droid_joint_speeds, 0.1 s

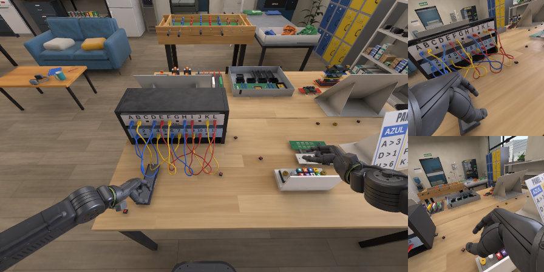R joints 24 102 -59 131 -11 -28 166, 441 -345 253, 49 59 -64, 76 -65 0, 12, tips 13 22 105, 13 56 105, 5 36 62, -8 34 55, -18 33 50. L joints -16 65 -22 128 38 -35 52, 363 207 109, -5 -44 -90, -99 11 0, 18, tips 13 -18 105, 13 -61 105, 6 -37 62, -8 -34 56, -18 -33 50. Torso joints 872. Base. Head 0 48. Camera 130 0 690, 67 0 -74, 0 -100 0

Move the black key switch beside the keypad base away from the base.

[0.00, 0.00, 0.00, 0.00, 0.00, 0.00, 0.00, 0.86, 0.000, 0.000, 0.000, 0.000, 0.000, 0.000, 0.000, 0.000, 0.000, 0.000, 0.000, 0.000, 0.000, 0.000, 0.000, -1.38, 0.75, 0.87, -0.35, 0.02, 1.14, 0.37, 0.78, 0.000, 0.000, 0.000, 0.000, 0.000, 0.000, 0.000, 0.000, 0.000, 0.000, 0.000, 0.000, 0.000, 0.000, 0.000, 0.000, 0.000, 0.000, 0.00, 0.00, 0.00]
